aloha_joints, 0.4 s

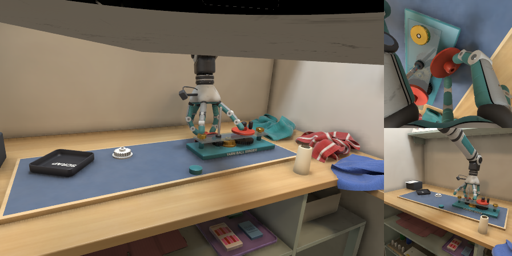R joints -7 81 42 -3 67 21, 734 69 64, -16 -7 -98, 96 -23 -14, 158, tips 0 -116 127, 27 -9 147, 69 95 129, -18 24 148, -112 -36 129. Torso joints 861. Camera -28 181 289, 96 -8 -27, -7 -100 5
[-0.117, 1.405, 0.731, -0.050, 1.172, 0.370, 1.00, 0.000, -0.116, 0.127, 0.027, -0.009, 0.147, 0.069, 0.095, 0.129, -0.018, 0.024, 0.148, -0.112, -0.036, 0.129, 0.861]

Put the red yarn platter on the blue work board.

[-0.117, 1.425, 0.717, -0.051, 1.166, 0.370, 1.00, 0.000, -0.117, 0.126, 0.027, -0.009, 0.147, 0.069, 0.096, 0.128, -0.017, 0.023, 0.147, -0.113, -0.037, 0.128, 0.861]
